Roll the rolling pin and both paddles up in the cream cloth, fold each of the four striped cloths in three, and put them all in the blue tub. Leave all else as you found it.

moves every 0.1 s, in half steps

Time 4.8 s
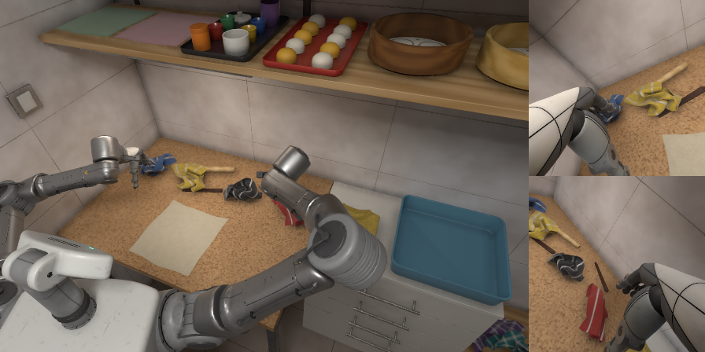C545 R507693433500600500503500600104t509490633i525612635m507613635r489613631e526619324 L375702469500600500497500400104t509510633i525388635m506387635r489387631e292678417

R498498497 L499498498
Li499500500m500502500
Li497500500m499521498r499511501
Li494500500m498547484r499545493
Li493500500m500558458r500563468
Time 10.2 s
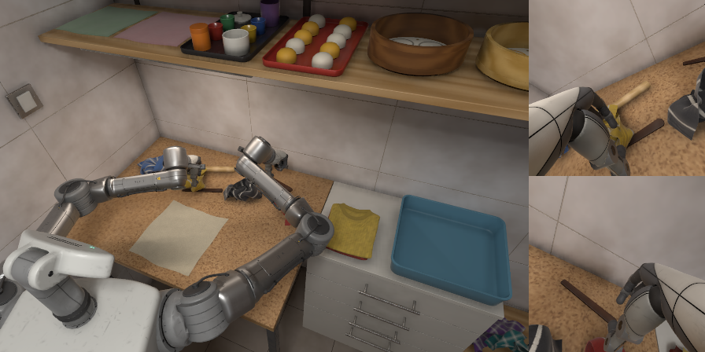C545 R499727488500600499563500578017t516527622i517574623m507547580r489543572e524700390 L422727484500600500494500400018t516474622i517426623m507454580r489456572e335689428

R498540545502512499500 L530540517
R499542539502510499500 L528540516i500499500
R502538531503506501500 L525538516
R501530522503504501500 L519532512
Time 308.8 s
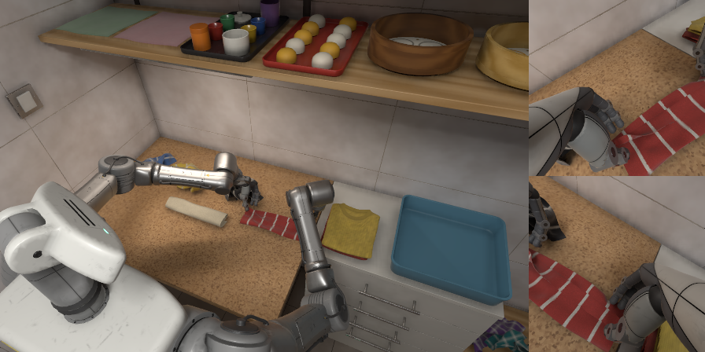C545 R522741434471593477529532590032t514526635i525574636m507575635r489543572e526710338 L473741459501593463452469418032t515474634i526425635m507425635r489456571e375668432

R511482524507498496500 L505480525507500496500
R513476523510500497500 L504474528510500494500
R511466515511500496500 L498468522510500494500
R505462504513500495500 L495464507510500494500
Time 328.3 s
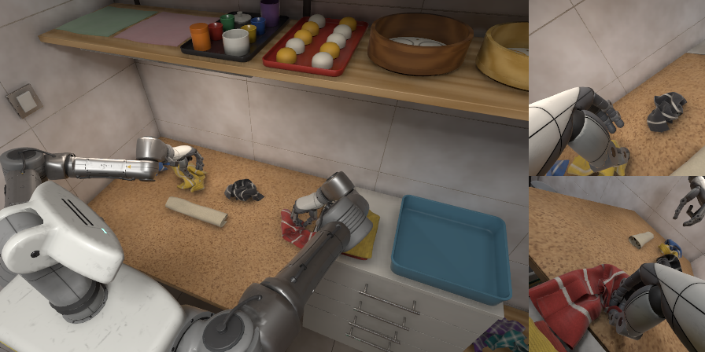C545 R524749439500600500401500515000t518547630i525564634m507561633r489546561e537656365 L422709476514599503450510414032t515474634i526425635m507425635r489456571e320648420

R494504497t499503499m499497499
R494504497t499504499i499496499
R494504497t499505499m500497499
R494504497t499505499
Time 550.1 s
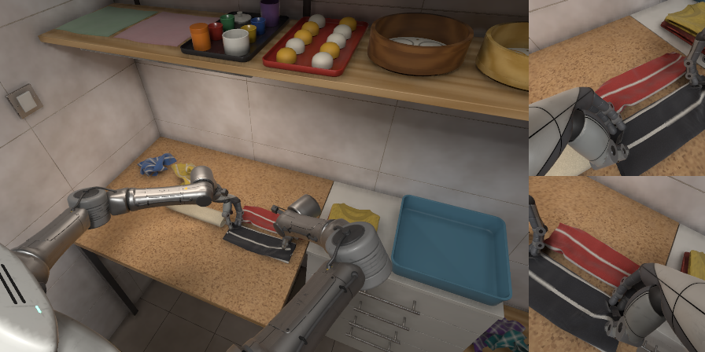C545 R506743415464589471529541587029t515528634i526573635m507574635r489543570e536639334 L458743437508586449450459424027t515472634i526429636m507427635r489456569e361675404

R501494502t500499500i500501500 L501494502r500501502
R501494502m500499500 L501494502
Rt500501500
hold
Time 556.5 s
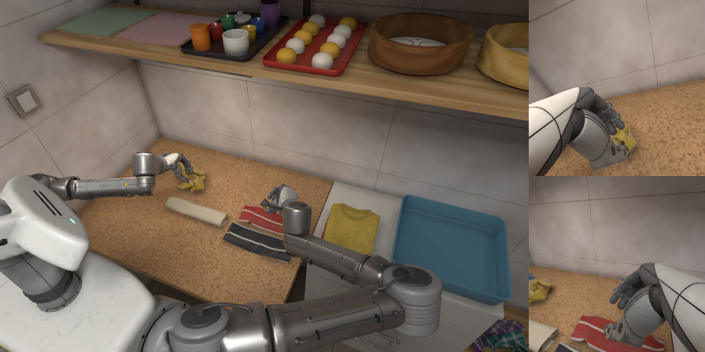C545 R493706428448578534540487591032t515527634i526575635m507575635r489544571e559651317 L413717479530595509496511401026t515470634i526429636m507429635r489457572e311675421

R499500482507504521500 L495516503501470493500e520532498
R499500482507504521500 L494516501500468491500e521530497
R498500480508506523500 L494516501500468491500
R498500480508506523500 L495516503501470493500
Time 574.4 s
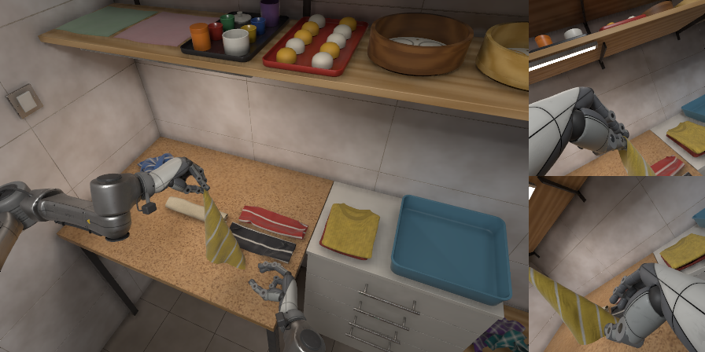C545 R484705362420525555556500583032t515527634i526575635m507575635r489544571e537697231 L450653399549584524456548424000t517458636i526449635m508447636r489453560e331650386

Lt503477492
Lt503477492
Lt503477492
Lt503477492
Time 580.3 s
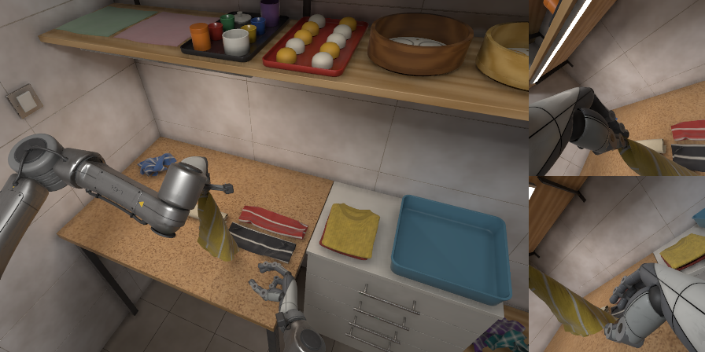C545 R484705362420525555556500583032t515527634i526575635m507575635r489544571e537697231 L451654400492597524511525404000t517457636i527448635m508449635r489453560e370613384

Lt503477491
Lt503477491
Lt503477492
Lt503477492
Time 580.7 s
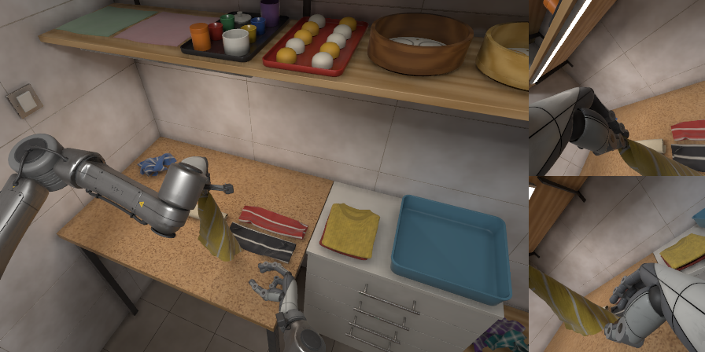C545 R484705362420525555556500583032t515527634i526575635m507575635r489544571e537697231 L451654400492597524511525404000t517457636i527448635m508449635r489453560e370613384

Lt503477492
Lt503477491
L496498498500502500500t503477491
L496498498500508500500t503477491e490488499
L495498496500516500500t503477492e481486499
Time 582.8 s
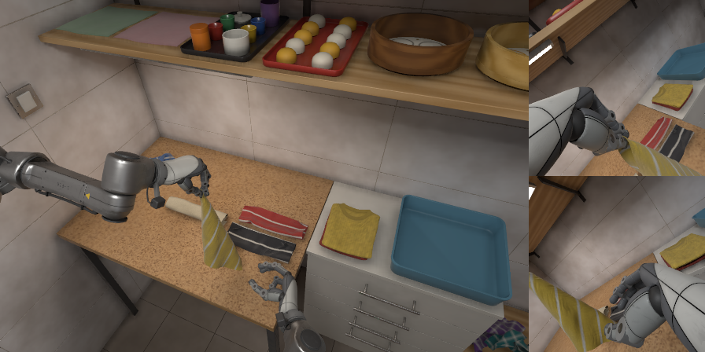C545 R484705362420525555556500583032t515527634i526575635m507575635r489544571e537697231 L450654397515597521429525434000t517458636i527449635m508448635r489453560e335617385

L494500497499536498500t503477492
L495498496499536498500t503477492
L496498498500534500500t503477492
L498498497500534500500t503477491
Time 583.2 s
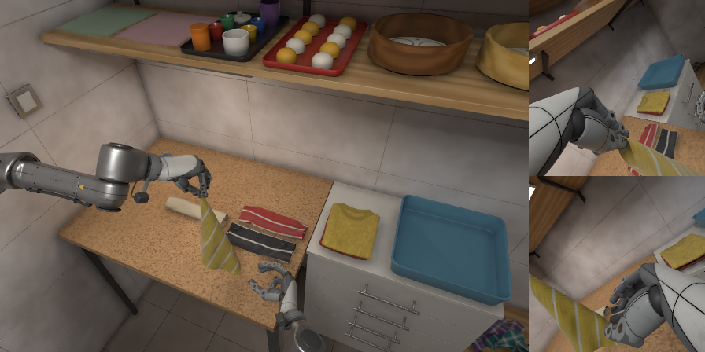C545 R484705362420525555556500583032t515527634i526575635m507575635r489544571e537697231 L450654397520597516413525457000t517457636i527449635m508448636r489453560e329618383

L498498497500536500500t503477491e484488493
L497498495499536498500t503477491
L496498498499534498500t503477491
L496498498500534500500t503477491
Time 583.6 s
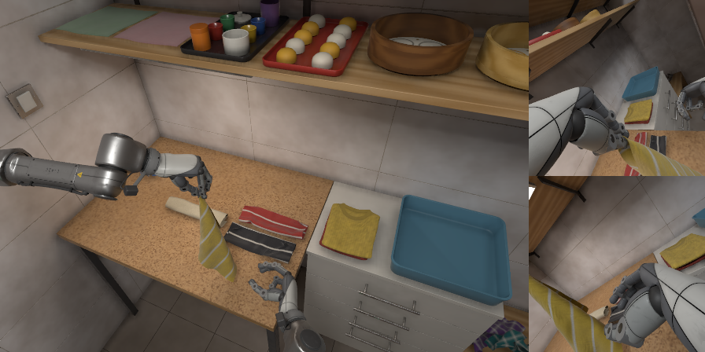C545 R484705362420525555556500583032t515527634i526575635m507575635r489544571e537697231 L450654396523597511406525477000t517458636i526449635m508448636r489453560e325615382

L496498498500536500500t503477491
L498498497500536500500t503477491
L498498497500536500500t503477492
L498498497500536500500t503477492
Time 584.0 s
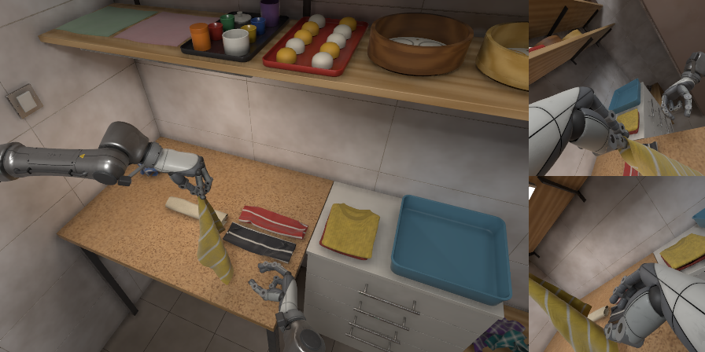C545 R484705362420525555556500583032t515527634i526575635m507575635r489544571e537697231 L450654396525597504403525504000t517458636i526449635m508448636r489453560e326615382

L498498497500536500500t503477492
L498498497500534500500t503477491
L497498495498536501500t503477491
L497498495498536501500t503477491e535524513
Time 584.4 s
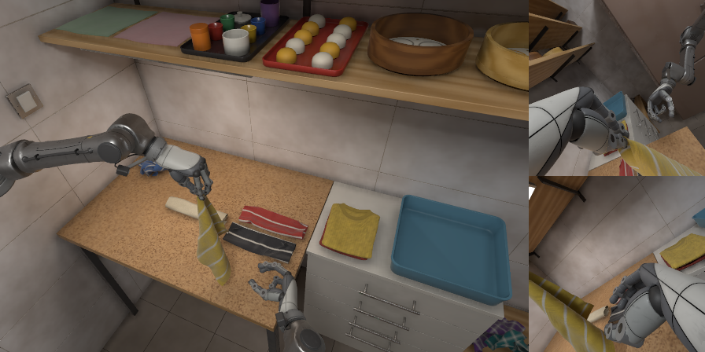C545 R484705362420525555556500583032t515527634i526575635m507575635r489544571e537697231 L450654395526597498407525525000t517457636i526449635m508448636r489453560e330620384

L500498496500536500500t503477492
L500498496500536500500t503477492
L498500497500536500500t503477492
L498500497500534500500t503477492
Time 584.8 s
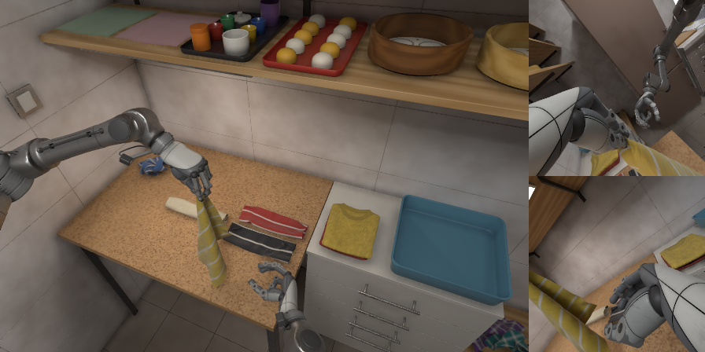C545 R484705362420525555556500583032t515527634i526575635m507575635r489544571e537697231 L450654394524597491416526548000t517457636i526449635m508448636r489453560e337625387

L498498497500534500500t503477492
L498498497500534500500t503477492
L498498497501532502500t503477492
L498500497501528502500t503477492e549502505
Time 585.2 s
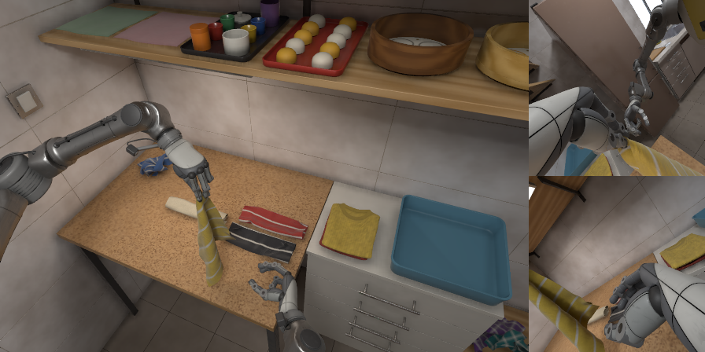C545 R484705362420525555557500583032t515527634i526575635m507575635r489544571e537697231 L450654394522597485432526569000t517457636i527449635m508447636r489453560e346629388

L498498497501522502500t503477492
L498498497500514500500t503477492
Lt503477492
Lt503477492
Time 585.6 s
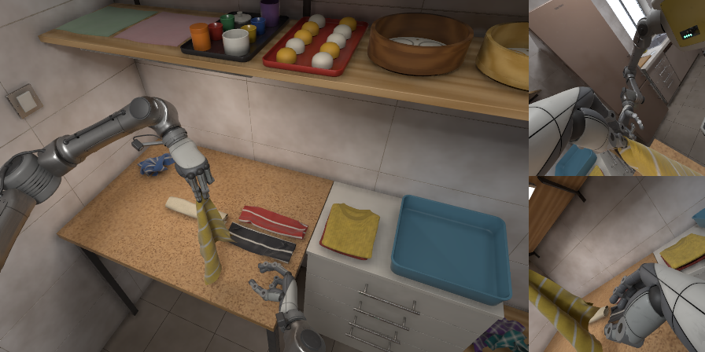C545 R484705362420525555556500583032t515527634i526575635m507575635r489544571e537697231 L450654393520597483441525576000t517457636i527449635m509447636r489453560e351629388

Lt503477491
Lt503477491
Lt503477491
Lt503477492
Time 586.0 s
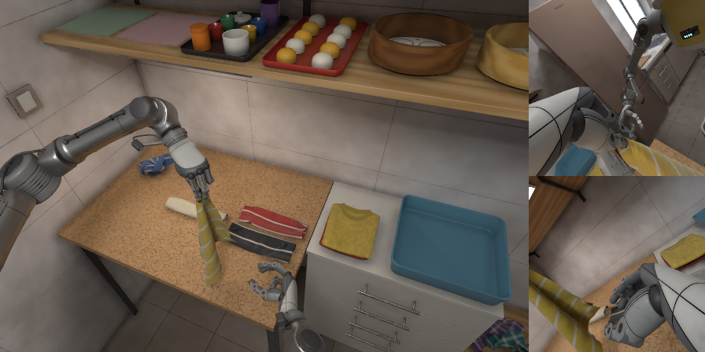C545 R484705362420525555556500583032t515527634i526575635m507575635r489544571e537697231 L450654393519597483440525576000t517457636i526449635m508447636r489453560e351628388

Lt503477492
Lt503477492
Lt503477492
Lt503477492
Lt503477492
L498498497498502501500t503477492
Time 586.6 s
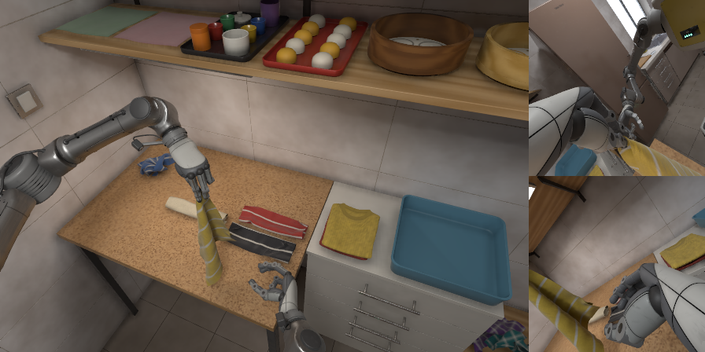C545 R484705362420525555556500583032t515527634i526575635m507575635r489544571e537697231 L450654393519597483440525576000t517457636i527449635m509447636r489453560e351628388

L498496497494504501500t503477491
L499494494491504500500t503477491
L498494492489504501500t503477491
L495494491488506502500t503477492
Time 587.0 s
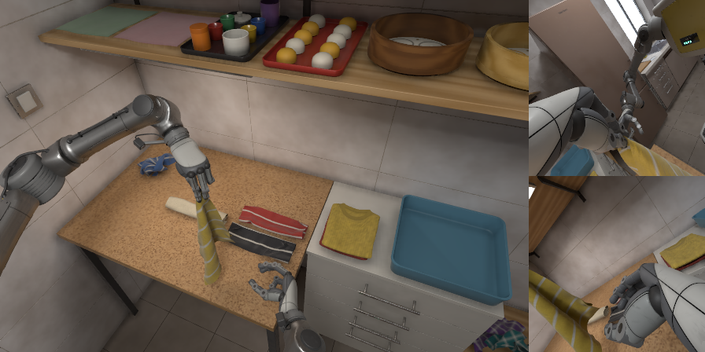C545 R484705362420525555556500583032t515527634i526575635m507575635r489544571e537697231 L450654392518596477442529576000t517457636i526449635m508447636r489453560e353629388

L495494491487506501500t503477492
L498494492485506502500t503477492
L500494491485506502500t503477492
L499494489485506502500t503477492
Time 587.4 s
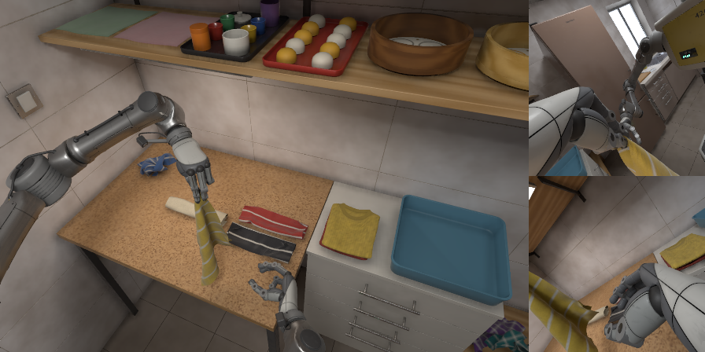C545 R484705362420525555556500583032t515527634i526575635m507575635r489544571e537697231 L450653390516593467445536575000t517457636i526449635m509447636r489453560e356631388

L499494489487506501500t503477492
L497494490488508502500t503477492
L497494490486506503500t503477491
L498494492488506502500t503477491
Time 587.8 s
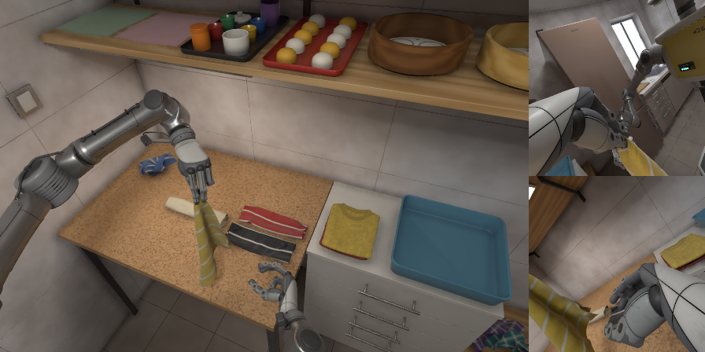C545 R484705362420525555556500583032t515527634i526575635m507575635r489544571e537697231 L450652388513589457448543574000t517457636i526449635m509447636r489453560e360633388

L498494492489506501500t503477491
L496494493491504500500t503477492e515500498
L496496493493502499500t503477492
L498498497496502500500t503477492
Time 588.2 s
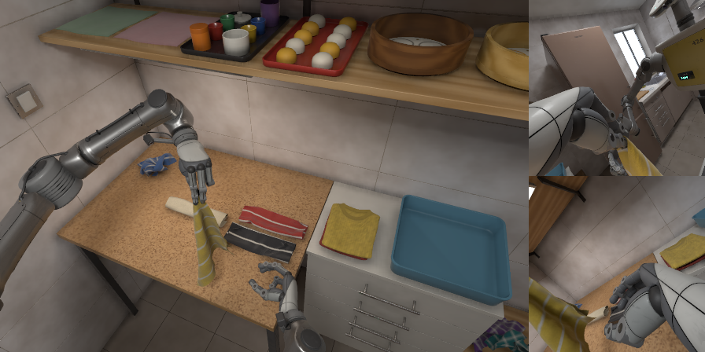C545 R484705362420525555556500583032t515527634i526575635m507575635r489544571e537697231 L450651387511586451449547572000t517457636i526449635m509447636r489453560e362633388

Lt503477492
Lt503477492
L496498498t503477492
Lt503477492
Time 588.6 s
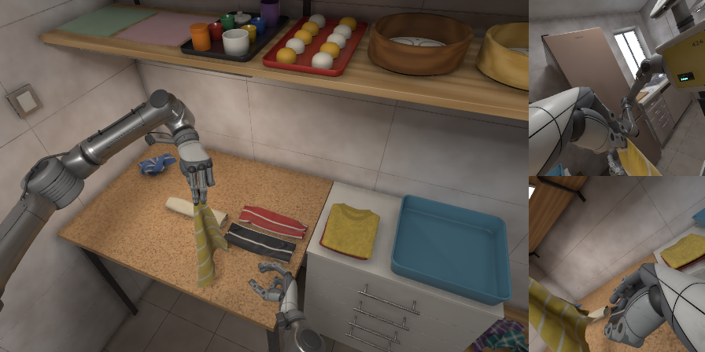C545 R484705362420525555556500583032t515527634i526575635m507575635r489544571e537697231 L450651387510586450450548572000t517457636i526449635m509447636r489453560e363634388

Lt503477491
Lt503477491
Lt503477491
Lt503477492
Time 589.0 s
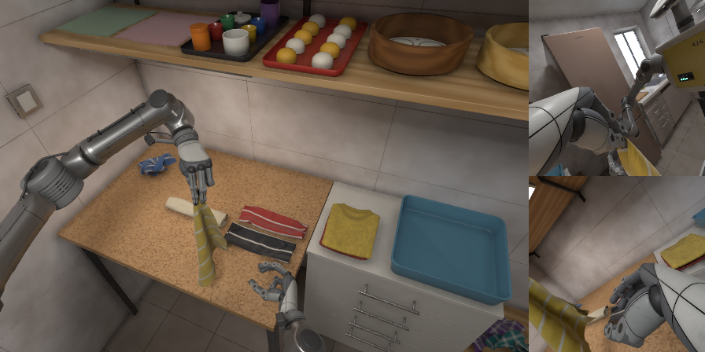C545 R484705362420525555556500583032t515527634i526575635m507575635r489544571e537697231 L450651387510586450450548572000t517457636i526449635m508447636r489453560e363634388

Lt503477492
L496498498t503477492
Lt503477492
Lt503477492
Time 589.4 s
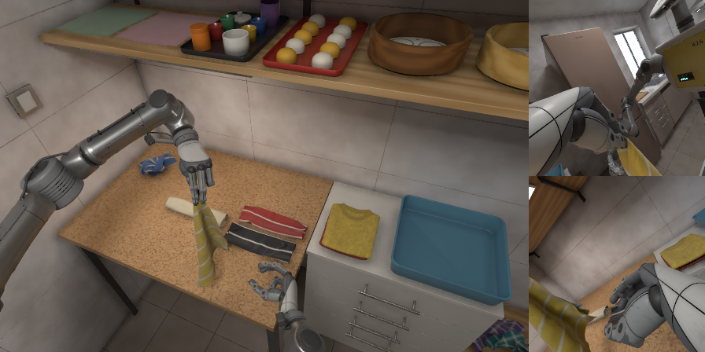C545 R484705362420525555556500583032t515527634i526575635m507575635r489544571e537697231 L450651387510586450450548572000t517457636i526449635m509447636r489453560e363634388

L496498498t503477492
Lt503477492
Lt503477491
Lt503477491
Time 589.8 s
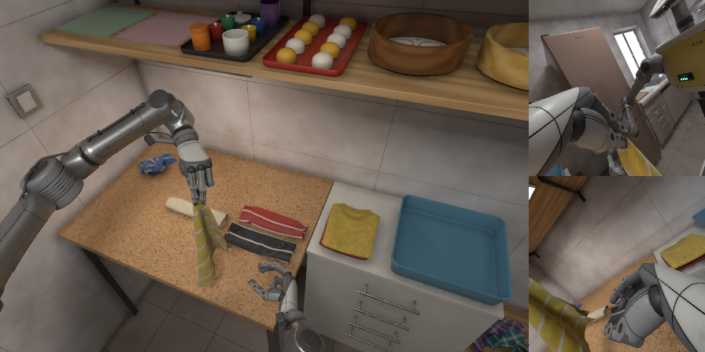C545 R484705362420525555556500583032t515527634i526575635m507575635r489544571e537697231 L450651387510586450450548572000t517457636i526449635m509447636r489453560e362634388

Lt503477491
Lt503477492
Lt503477492
Lt503477492
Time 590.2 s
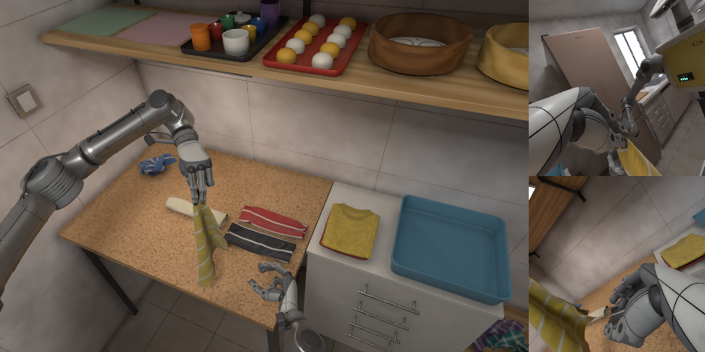C545 R484705362420525555556500583032t515527634i526575635m507575635r489544571e537697231 L450651387510586450450548572000t517457636i526449635m509447636r489453560e362634388

Lt503477492
Lt503477492
Lt503477492
Lt503477492
Lt503477491
R498498501500498500500t500502500i500498500m500498500 Lt503477491
R502498512504492500500t500501500i500499500m500499500 Lt503477491
R505498525510486501500t500506499i499497500m500498500r500500499 Lt503477492
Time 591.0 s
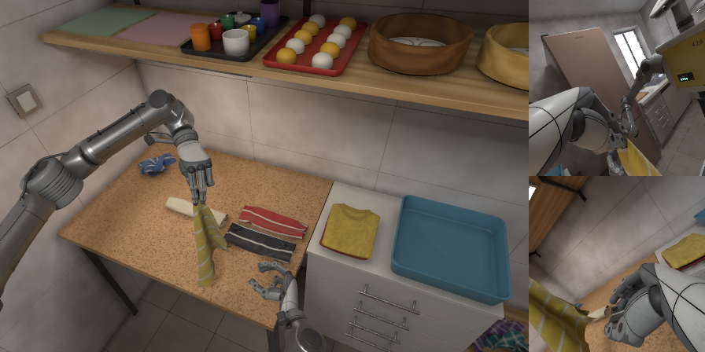C545 R484705363419524553555499584029t515528634i526574635m507573635r489544571e537697232 L450651387510586450450548572000t517457636i526449635m508447636r489453560e362634388

R507500537513480502500t500501500i500499500r500500501 Lt503477492
R508498546514476504500t500502500i500499500r500500501 Lt503477492
R505498550515474503500t500507498i500496499m500496499r500500498 Lt503477492
R499498551515474503500t499500500i500499500m500499500r500499500 Lt503477492
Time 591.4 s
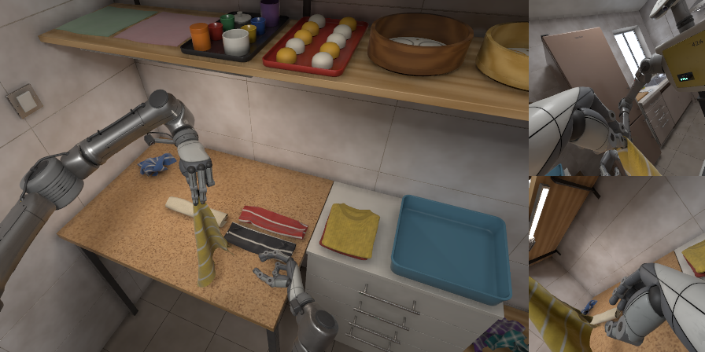C545 R486705371412518543542493590026t515530634i526572635m507572635r489544572e537698243 L450651387510586450450548572000t517457636i526449635m509447636r489453560e363634388

R493496548514476501500t500505499i500497499m500497499r500500499 Lt503477492
R486496545512478500500t499497502i500501501m500500501r500500501 Lt503477492
R481496539510482501500t500502500i500499500m500499500 Lt503477491
R478498533507486501500t499497501i500501501m500501501 Lt503477491
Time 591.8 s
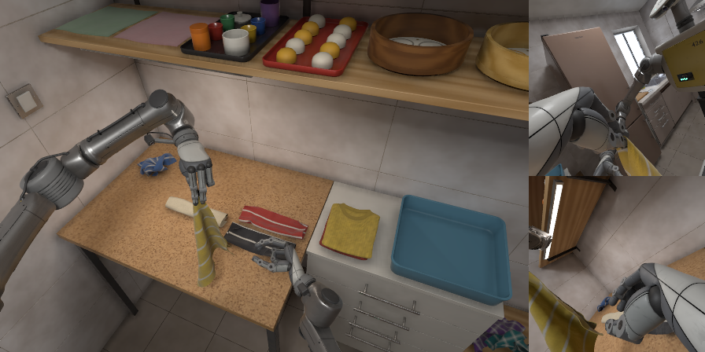C545 R484704381405513527525483595021t516533634i526570635m507570635r489543571e536697257 L450651387510586450450548572000t517457636i526449635m509447636r489453560e362634388

R472498527504490500500 Lt503477491
R470498524504494500500 Lt503477492
R464498518 Lt503477492
R464498514 Lt503477492
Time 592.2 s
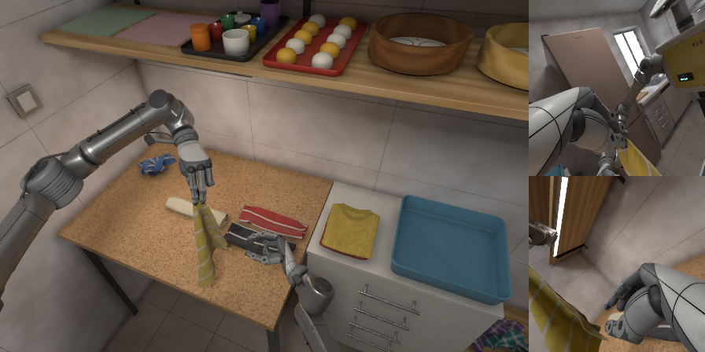C545 R478704386403512522520480596023t515531634i526571636m507570635r489543571e533698265 L450651387510586450450548572000t517457636i526449635m509447636r489453560e362634388

R467496507 Lt503477492
R473498506 Lt503477492
R485498502 Lt503477492
R493498499 Lt503477492
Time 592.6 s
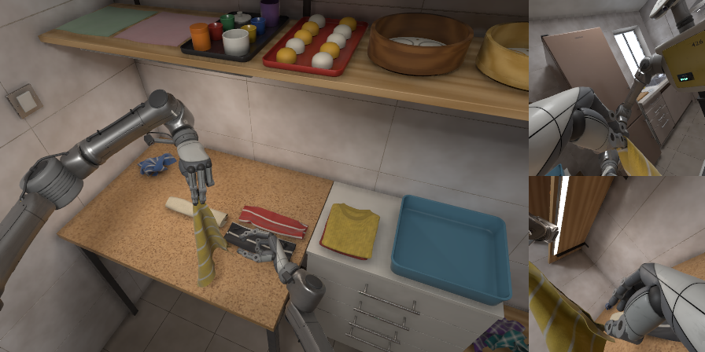C545 R472704388403512523520480596023t515531634i526571636m507570635r489543571e531700267 L450651387510586450450548572000t517457636i526449635m509447636r489453560e362634388

Lt503477491
Lt503477491
Lt503477491
Lt503477492
R497498499 Lt503477492
R494498501 Lt503477492
R489498501 Lt503477492
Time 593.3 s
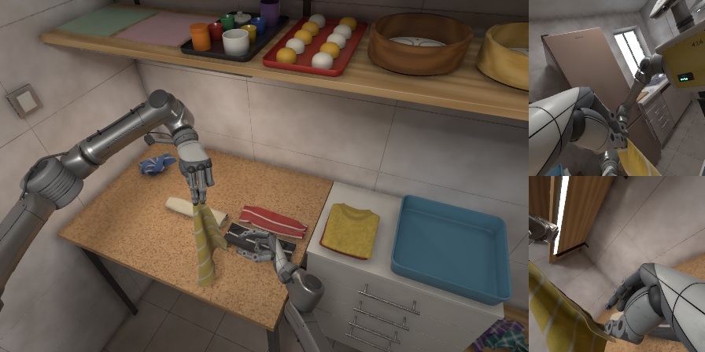C545 R472704388403512523520480596023t515531634i526571636m507570635r489543571e531700267 L450651387510586450450548572000t517457636i526449635m509447636r489453560e362634388

R483500503 Lt503477492
R480500505 Lt503477492
R475500505 Lt503477492
R475502505 Lt503477491
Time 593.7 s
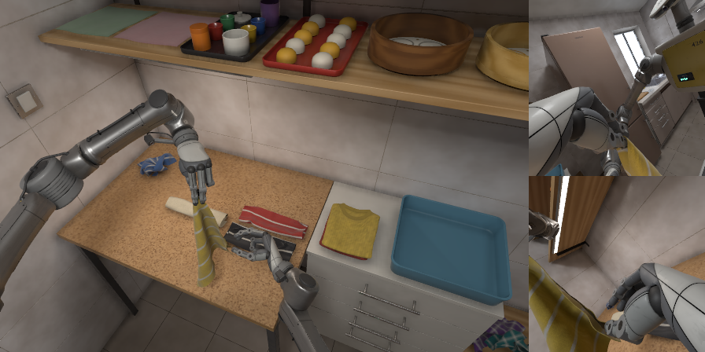C545 R468705389403512523520480596023t515531634i526571636m507570635r489543571e530701269 L450651387510586450450548572000t517457636i526449635m509447636r489453560e362634388

R477502504 Lt503477491
R477500504 Lt503477491
R476500502 Lt503477492
R478502501 Lt503477492
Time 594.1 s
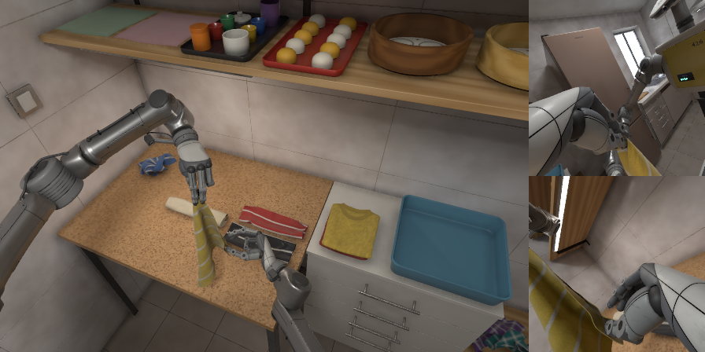C545 R463705390403512523520480596023t515531634i526571636m507570635r489543571e528703271 L450651387510586450450548572000t517457636i526449635m508447636r489453560e362634388

R482500501 Lt503477492
R487498501 Lt503477492
R493498499 Lt503477492
Lt503477492
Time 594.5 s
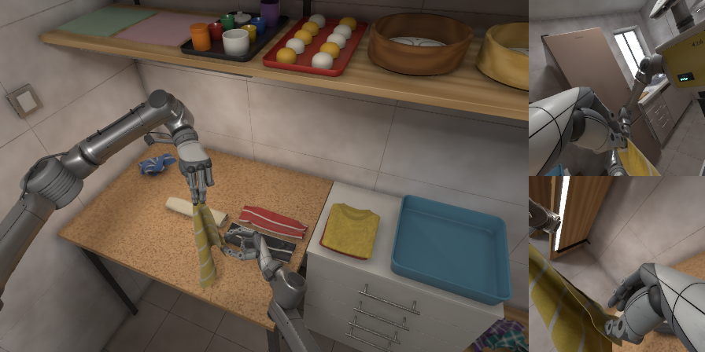C545 R461706391403512523520480596023t515531634i526571636m507570635r489543571e526704271 L450651387510586450450548572000t517457636i526449635m509447636r489453560e362634388

Lt503477492
Lt503477491
Lt503477491
Lt503477491
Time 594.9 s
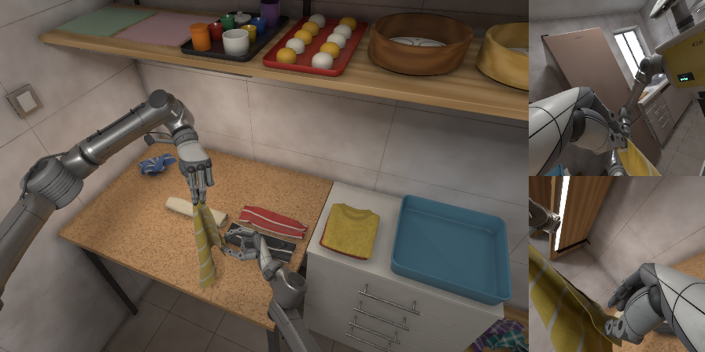C545 R461706391403512523520480596023t515531634i526571636m507570635r489543571e526704271 L450651387510586450450548572000t517457636i526449635m508447636r489453560e362634388

Lt503477492
Lt503477492
Lt503477492
Lt503477492
Lt503477492
R496498498 Lt503477492
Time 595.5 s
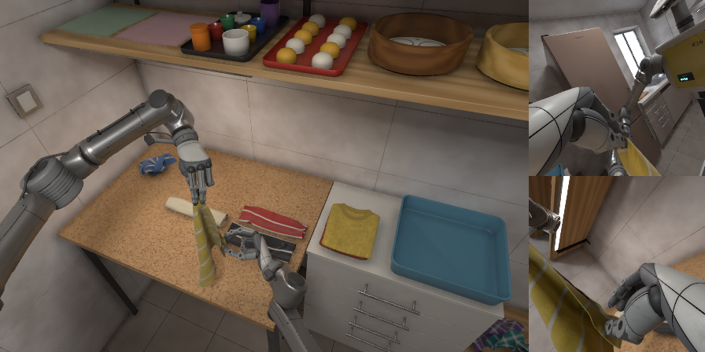C545 R461706391403512523520480596023t515531634i526571636m507570635r489543571e526704271 L450651387510586450450548572000t517457636i526449635m509447636r489453560e362634388

R493498499 Lt503477492
R491500500 Lt503477491
R489500501 Lt503477491
R488500502 Lt503477491
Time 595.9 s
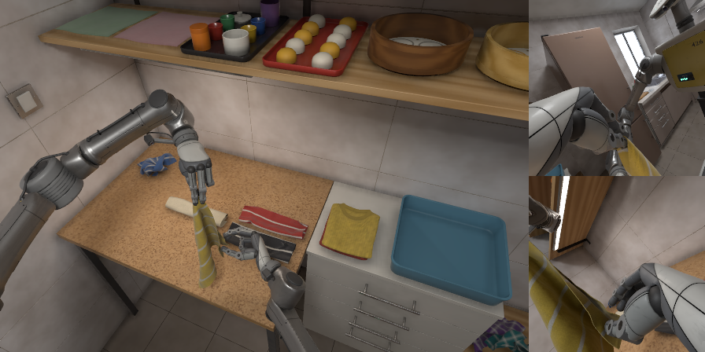C545 R460706391403512523520480596023t515531634i526571636m507570635r489543571e526704272 L450651387510586450450548572000t517457636i526449635m508447636r489453560e362634388

R487498501e492508509 Lt503477492
R491498500e493508508 Lt503477492
R495498498e497504506 Lt503477492
Re497500506 Lt503477492
